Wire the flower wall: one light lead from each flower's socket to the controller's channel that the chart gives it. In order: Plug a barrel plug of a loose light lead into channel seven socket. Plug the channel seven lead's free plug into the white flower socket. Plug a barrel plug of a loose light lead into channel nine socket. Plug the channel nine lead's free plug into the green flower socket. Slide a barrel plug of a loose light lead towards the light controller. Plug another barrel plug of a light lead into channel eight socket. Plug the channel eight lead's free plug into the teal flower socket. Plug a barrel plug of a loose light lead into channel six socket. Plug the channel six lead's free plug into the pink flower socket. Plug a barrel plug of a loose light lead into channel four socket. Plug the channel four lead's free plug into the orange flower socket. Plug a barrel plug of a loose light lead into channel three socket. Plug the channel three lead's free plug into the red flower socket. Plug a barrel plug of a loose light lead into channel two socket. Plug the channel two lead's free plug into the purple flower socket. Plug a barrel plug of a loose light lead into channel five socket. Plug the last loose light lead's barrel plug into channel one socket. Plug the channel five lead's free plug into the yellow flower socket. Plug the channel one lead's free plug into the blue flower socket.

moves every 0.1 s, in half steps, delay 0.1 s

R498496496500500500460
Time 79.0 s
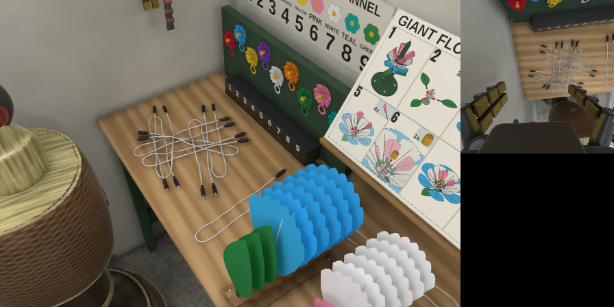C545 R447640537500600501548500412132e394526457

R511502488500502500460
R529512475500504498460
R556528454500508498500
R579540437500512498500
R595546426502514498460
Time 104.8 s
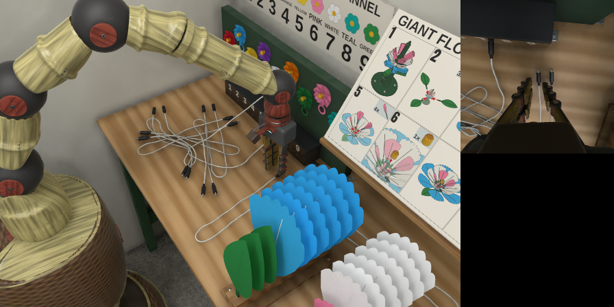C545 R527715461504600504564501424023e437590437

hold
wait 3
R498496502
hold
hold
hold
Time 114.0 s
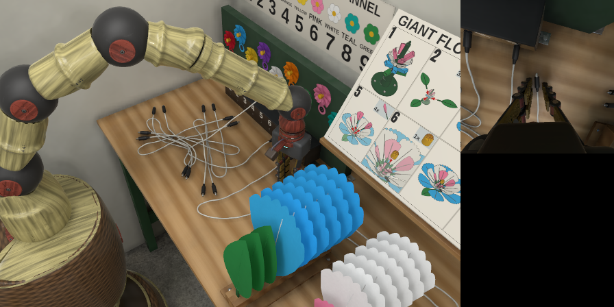C545 R535722455503600504576501435016e446597435

hold
hold
hold
hold
hold
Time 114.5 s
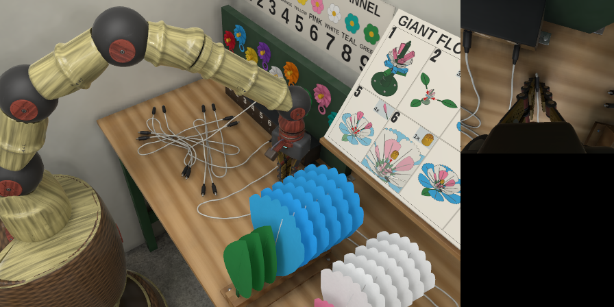C545 R535722455503600504576501435010e445597435

hold
R498476500
R496452506502502496500
R485420529506510490500
R470408555513518487500
R463408578519524481500
R462422590521526479500
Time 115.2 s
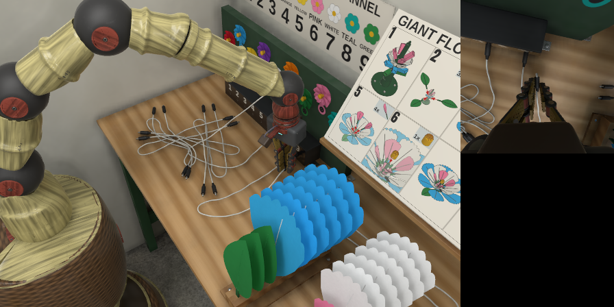C545 R532707462511599510570499428010e432585435

R478438597519526479500
R500448600517522481500
R526468583513514487500
R543484560508506492500
R543498534504502496500
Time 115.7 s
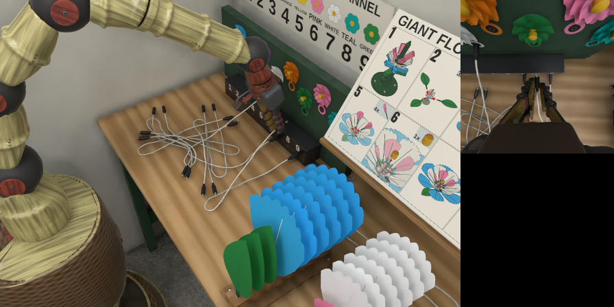C545 R531694485529594519556500417010e424581440

R529498517
R512496505
hold
R498496498
hold
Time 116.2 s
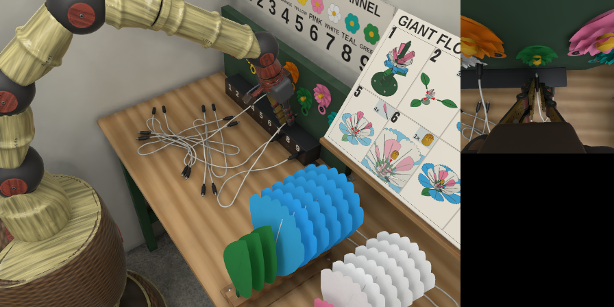C545 R536694488530593520555500417010e427583441

hold
hold
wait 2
R500496496
hold
hold
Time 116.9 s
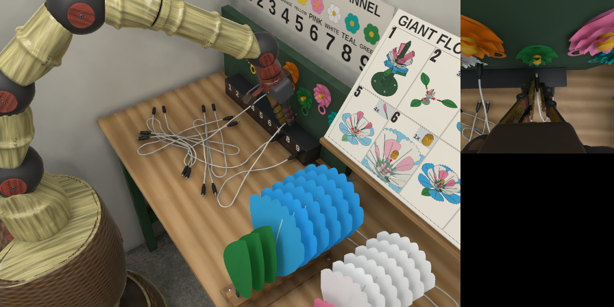C545 R536695488530593520555500417010e427583441

hold
R510496506500500500506
R521496513
R523498515
R518498511
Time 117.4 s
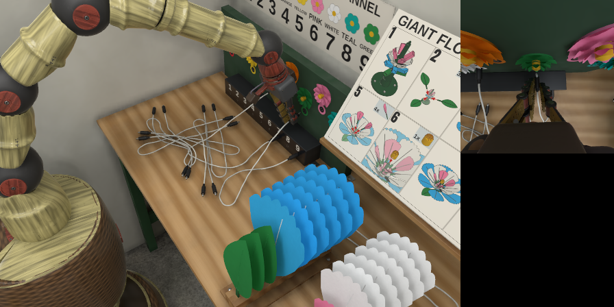C545 R540695490530593520555500417010e430585443

R512496509
R510494506502500498500
R504494504507500488500
R502490502513500479500
R498486500517500473500
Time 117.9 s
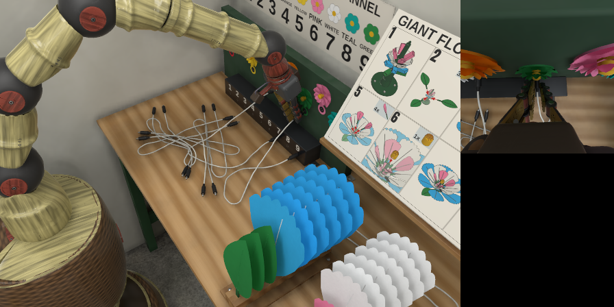C545 R542695492536590523555500417011e428584442

R498484498517500475500
R498486498515500479500
R498490498511500484500
R500494500
R500496500502500496500
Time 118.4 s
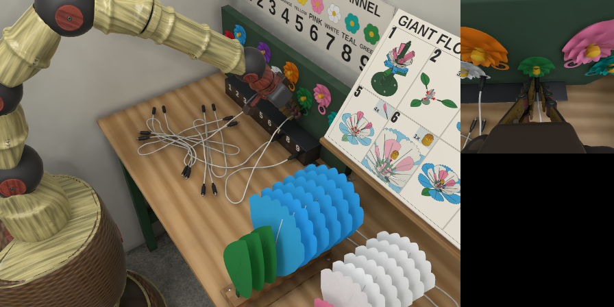C545 R542693491549581532555500416011e422582439

hold
hold
hold
R500496500500500500490
hold
hold
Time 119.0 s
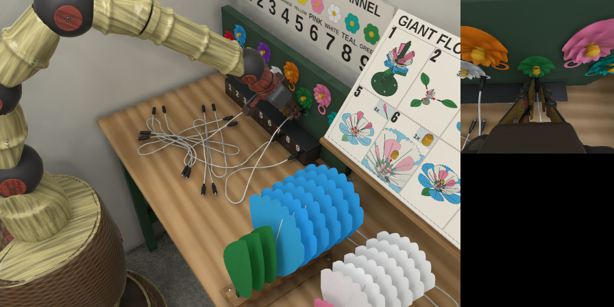C545 R542693491549581532555500416011e422582439

hold
hold
hold
hold
hold
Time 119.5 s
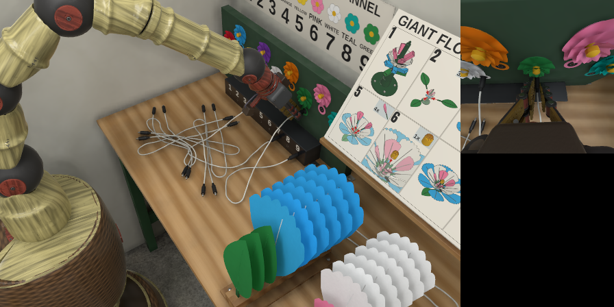C545 R542693491550581532555500416010e422582439

R502500502506498492500
R502502504509498486500
R506502504507500488500
R510498506
R514498509
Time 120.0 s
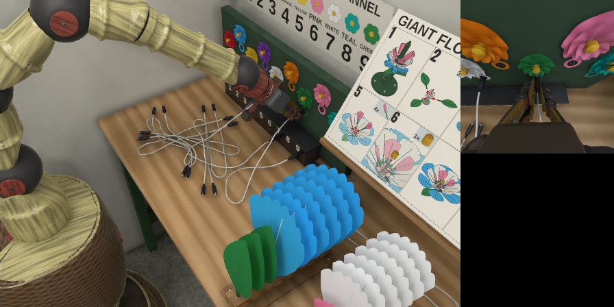C545 R542694492554576535555500416010e421584438

R516498511
R514498509502500498500
R508498506
R502498502
R496498498
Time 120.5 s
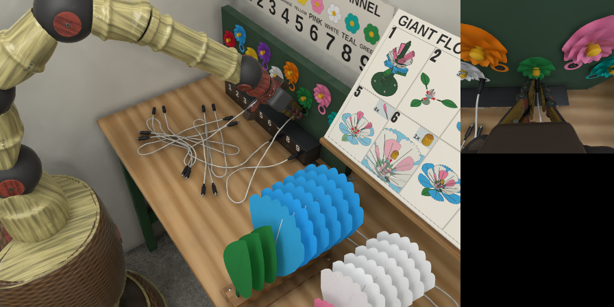C545 R543694492554576536555500417010e422585438

R494498498
hold
hold
hold
R494496498500500500514
hold
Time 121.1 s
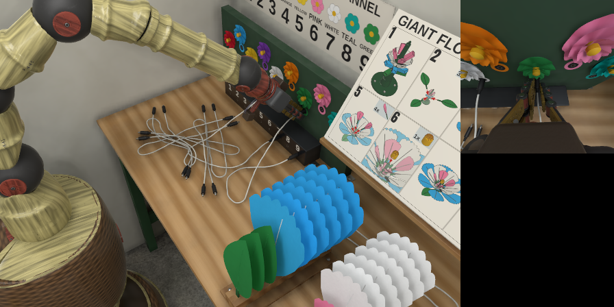C545 R543694492555576536555500416010e421585438

hold
hold
hold
hold
hold
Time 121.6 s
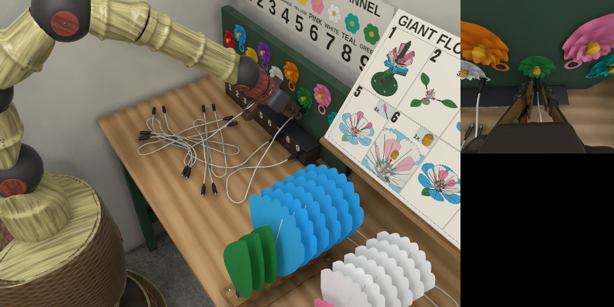C545 R542694492555575536555500416024e421585438

hold
R496494498
R483480487
R463464474498502502500
R434454451496512506500
